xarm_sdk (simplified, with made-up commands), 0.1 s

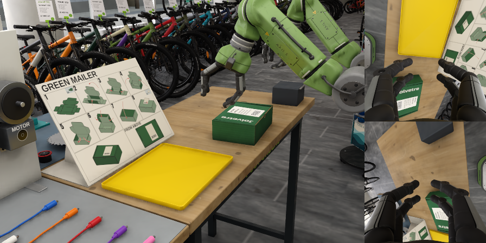R 511 -243 1051, 43 -11 -90, -87 23 -44, 23, tips 19 -19 147, 18 19 147, -18 19 147, -18 -19 147. L 504 230 1041, 41 9 -91, 88 22 42, 52, tips 19 34 147, 18 -34 147, -18 -34 146, -18 34 147. Base. Camera 22 1165 1341, 51 -79 -34, -85 -53 -4
right.set_servo_cartesian([510.5, -242.6, 1051.0, -153.8, -0.1, -104.9])
right.set_gripper_position(153)
right.move_thumb(18.8, -19.3, 146.7)
right.move_index(18.4, 19.4, 146.8)
right.move_middle(-18.4, 18.6, 146.9)
right.move_ring(-18.4, -18.9, 146.8)
left.set_servo_cartesian([504.3, 230.3, 1041.4, 155.2, 0.7, 103.9])
left.set_gripper_position(351)
left.move_thumb(18.6, 34.1, 146.7)
left.move_index(18.4, -34.0, 146.7)
left.move_middle(-18.4, -34.2, 146.3)
left.move_ring(-18.4, 34.2, 146.9)
base.move(0.0, 0.0, 0.0)

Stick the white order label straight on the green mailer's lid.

right.set_servo_cartesian([511.0, -242.4, 1050.6, -153.9, 0.0, -104.9])
right.move_index(18.4, 19.6, 146.8)
right.move_middle(-18.4, 18.4, 146.9)
right.move_ring(-18.4, -18.8, 146.9)
left.set_servo_cartesian([507.8, 256.0, 1049.7, 154.3, 0.1, 104.9])
left.set_gripper_position(340)
left.move_thumb(18.6, 33.3, 146.6)
left.move_index(18.4, -33.0, 146.7)
left.move_middle(-18.4, -33.2, 146.3)
left.move_ring(-18.4, 33.3, 146.9)
